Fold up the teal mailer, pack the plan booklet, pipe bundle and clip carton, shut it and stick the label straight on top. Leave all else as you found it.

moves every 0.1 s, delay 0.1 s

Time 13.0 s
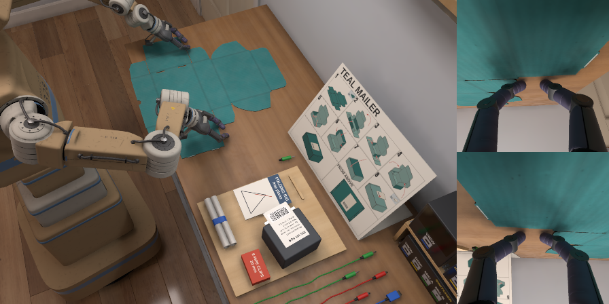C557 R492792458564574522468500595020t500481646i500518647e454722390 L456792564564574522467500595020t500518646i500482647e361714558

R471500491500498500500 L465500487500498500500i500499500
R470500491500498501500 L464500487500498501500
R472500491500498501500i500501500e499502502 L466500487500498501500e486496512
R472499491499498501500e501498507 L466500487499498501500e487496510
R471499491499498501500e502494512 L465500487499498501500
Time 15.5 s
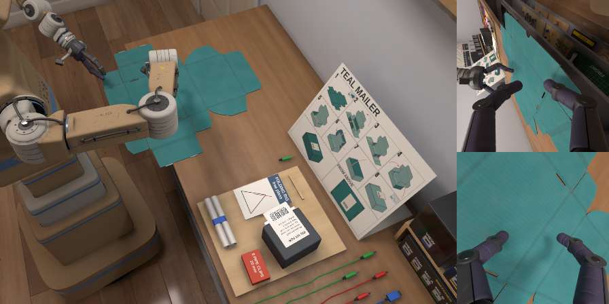C557 R444782495491589545547464581072t500456646i500544646e453709410 L385780513570548447466587535030t500524646i500477646e295721579

R478501535512516526500e494530505 L492541483
R479502535512515526500 L497531494
R479501533511515525500 L499512498
R487500520508510516500 L499500499500500500500
R494499507
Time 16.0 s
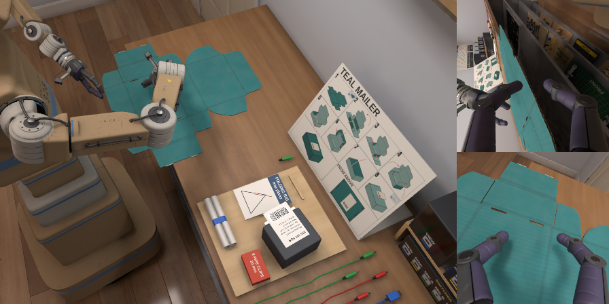C557 R432783515468567567582483555072t500456646i500544646e449724413 L381795504570542443468591527030t500524646i500477646e299732576

hold
L500499499
hold
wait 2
R500499498 L501499498
hold
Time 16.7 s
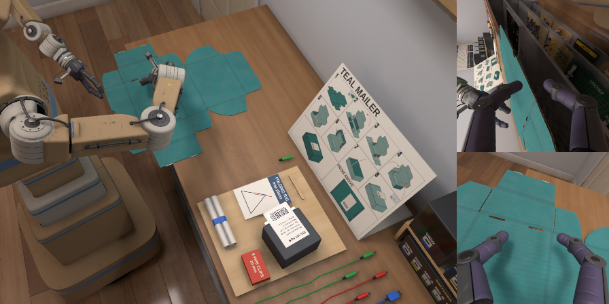C557 R432783516468564569583484553072t500456646i500544646e448727413 L381795504570542443468591527030t500524646i500477646e299732576

L500499499
hold
hold
R498513498 L508499498
R498526497 L516499497
R499525498 L520499497
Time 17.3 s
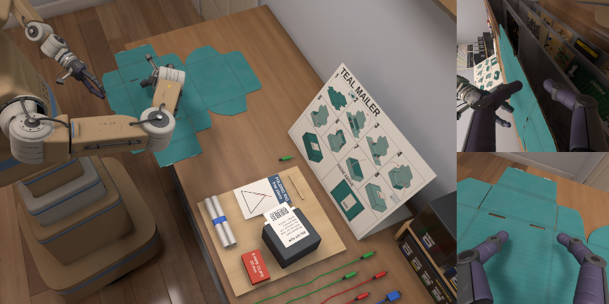C557 R431787516468565569583484553072t500456646i500544646e448728413 L383795504570542443468591527030t500524646i500477646e300732576

R500515498 L519496498
R500512498 L512484499
R500512498 L506471501
Rt500499501 L507466502
Rt500499502 L512466504t500498500
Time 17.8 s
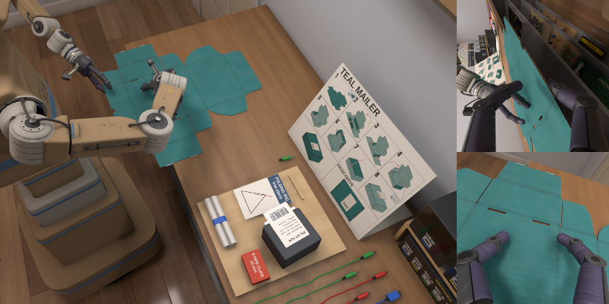C557 R431790516466563570583486554071t500457645i500544646e446731414 L390787504570542443467591527033t500527647i500477646e305731577

Rt500498502 L520469508t500495499
L526474511t500493498e516483505
L532482513t500492498
L534490514t500492498
Rt500497501 L534499514
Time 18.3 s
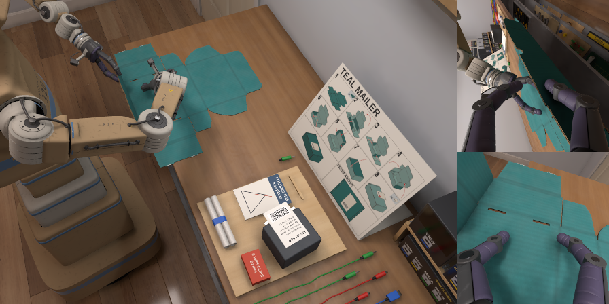C557 R431790516465563569583487554071t500457646i500544646e446731414 L402776508570542443467591527033t500526646i500477646e310723579

L532505513t500493499
L521505508
Rt500496502
Lt500502501
Lt500503501
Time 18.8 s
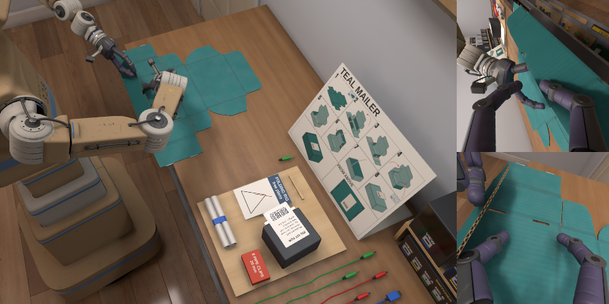C557 R431790516465563569583487554071t500456646i500544646e446731414 L412777513570542442467591527025t500518645i500477646e318724578

L501498500501501500500t500504501
L505489502504505503500t500505501
L508480504507510505500t500505501
Rt500496500 L509477504510513507500t500504501
Rt500496500 L507479501510513508500
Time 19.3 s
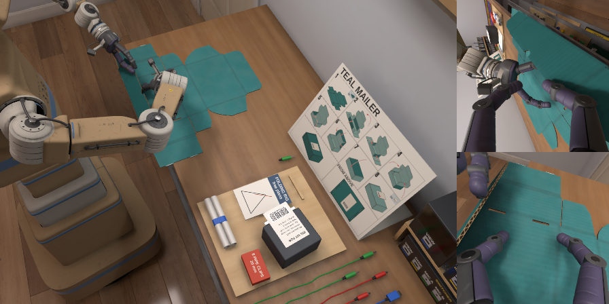C557 R431790516465563569583487554071t500456647i500544646e446731414 L414772514562549439466587536028t500522646i500477646e322719579

L503485497510513508500
L499490493510513507500e529472493
L497495491510513507500t500499500e529475491
Rt500496501 L496498489510514508500
L495500488510513508500
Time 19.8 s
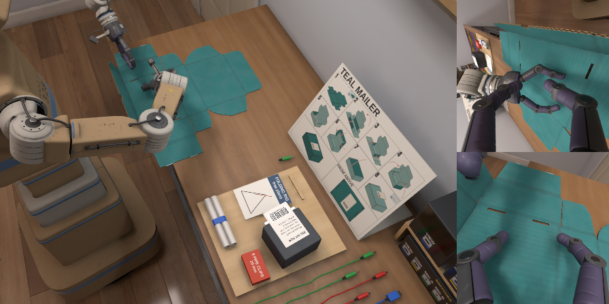C557 R431790516465563569583487554072t500456646i500544646e446731414 L414767511540567438467574558031t500524646i500477646e335704577

R500508497 L495502488510512507500
R504490492500501496500 L495516491506508504500
R510471484500502498500e512485480 L494531493
R522464472503505506500t500499500e515486465 L493539493
R532475458503508515500t500502499 L493536494
